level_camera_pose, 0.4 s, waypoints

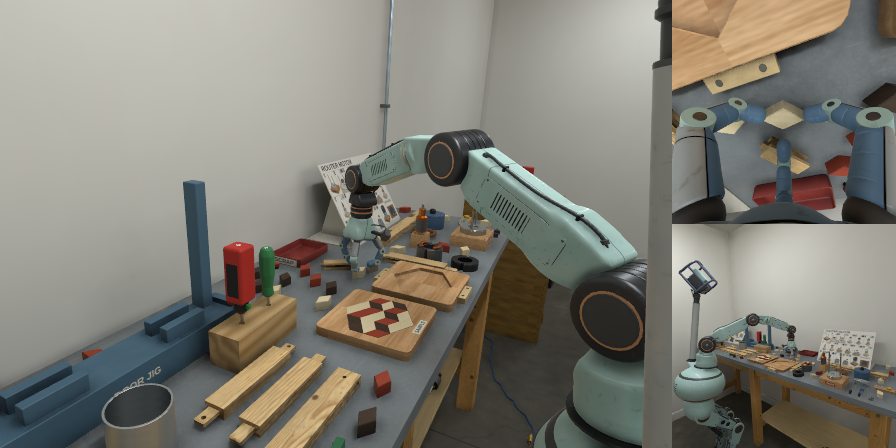R 76 458 1111, 0 100 0, -97 0 -23, 45, tips 0 -30 132, 27 16 132, -26 15 132. Base. Camera 487, 1 29 96, 100 -2 0
R519614528500600500403500477045t500500500i500500500m500500500 B500500500

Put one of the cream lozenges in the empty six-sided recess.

R519617528500600500403500476045t500501500i499500500
